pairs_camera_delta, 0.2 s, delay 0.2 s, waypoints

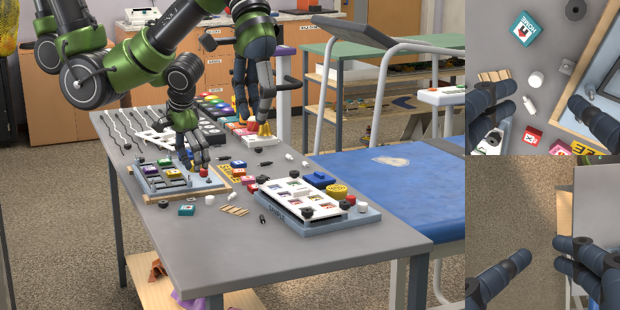R 37 -69 993, 4 95 30, -35 -27 90, 20, tips 0 -19 145, 12 18 147, -12 18 147. L -95 22 1554, 23 96 16, -51 -2 86, 49, tips 0 33 145, 12 -33 146, -12 -33 146. Base. Camera 1387, -3 -95 -30

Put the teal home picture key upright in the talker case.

R: position x=+0 y=+0 z=+0 rotation rx=+0.0 ry=-0.3 rz=-0.2 grip=-1 thumb thumb_x=+0 thumb_y=+0 thumb_z=+0 index index_x=+0 index_y=-1 index_z=+0 middle middle_x=+0 middle_y=+0 middle_z=+0 | L: position x=-11 y=+8 z=-25 rotation rx=+9.5 ry=+42.3 rz=+17.4 grip=+1 thumb thumb_x=+0 thumb_y=+0 thumb_z=+0 index index_x=+0 index_y=-1 index_z=+0 middle middle_x=+0 middle_y=+0 middle_z=+0 | base forward=+0 left=+0 turn_left=+0.0
